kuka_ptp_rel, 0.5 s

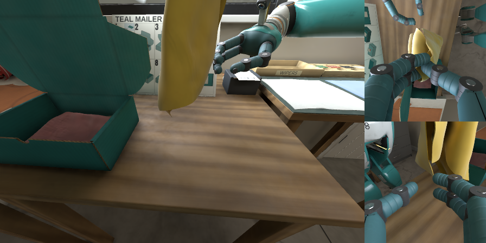R joints 60 58 -43 76 142 -93 -5, 434 -164 173, -47 83 -30, 87 49 0, 20, tips 0 -19 145, 12 18 146, -12 18 146. L joints 134 24 -70 70 -66 104 -115, 414 -102 405, 0 1 -100, -97 25 0, 0, tips 0 3 142, 12 -2 143, -12 -8 145. Torso joints 447. Base. Head -12 38. Camera 190 -18 240, 77 -16 -61, -21 -98 0

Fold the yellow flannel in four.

R: PTP_REL {A1 -1.64, A2 -1.15, A3 0.12, A4 4.56, A5 -0.68, A6 4.71, A7 2.00}
